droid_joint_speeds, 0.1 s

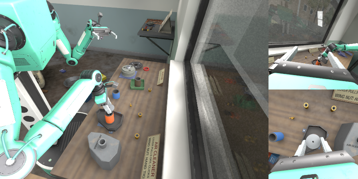R joints 28 56 -53 133 -139 90 63, 432 -251 862, 28 -1 -96, -1 -100 1, 51. L joints 5 17 1 140 -103 67 -20, 448 105 1118, 44 -90 -7, -89 -44 14, 110. Torso joints 673. Camera 478 -768 1414, 13 75 -64, 99 -15 2

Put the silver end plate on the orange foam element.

[-0.02, 0.00, -0.01, 0.02, -0.03, 0.00, 0.02, 0.57, 0.00, 0.00, 0.00, 0.00, 0.00, 0.00, 0.00, 0.00, 0.000]
